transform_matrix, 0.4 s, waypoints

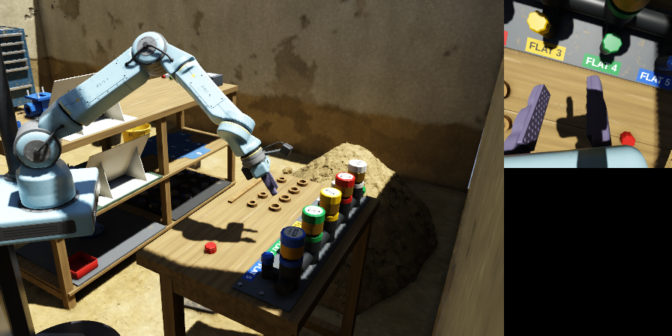R 667 -263 167, 47 -29 -83, -34 -93 13, 40. Base. Camera 341 -1201 674, 25 88 -41, 97 -26 3
matrix: 0.812 -0.342 0.473 0.667 -0.224 -0.931 -0.288 -0.263 0.539 0.128 -0.833 0.167; gripper: 0.040
base: 0.000 0.000 0.000

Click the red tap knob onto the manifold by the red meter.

matrix: 0.841 -0.091 0.533 0.537 -0.042 -0.994 -0.104 -0.283 0.539 0.065 -0.840 0.104
